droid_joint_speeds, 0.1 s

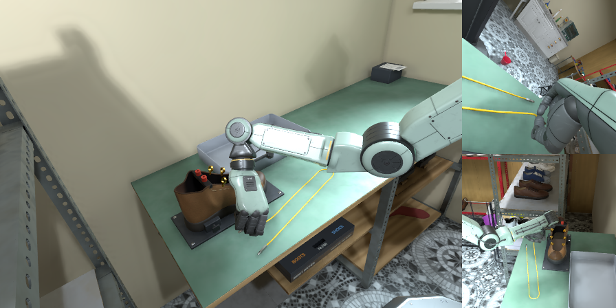R joints -8 38 61 41 -108 -127, 638 204 41, 20 23 -95, -75 66 0, 0, tips 22 44 128, 25 66 130, 8 53 82, -13 50 73. Torso joints 638. Base. Camera 352 628 622, 48 -68 -55, -85 -50 -13

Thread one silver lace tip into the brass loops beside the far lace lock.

[0.03, -0.17, 0.37, 0.09, 0.20, 0.55, 1.00, 0.000, 0.000, 0.000, 0.000, 0.000, 0.000, 0.000, 0.000, 0.000, 0.000, 0.000, 0.000, 0.000, 0.000, 0.000, 0.00]
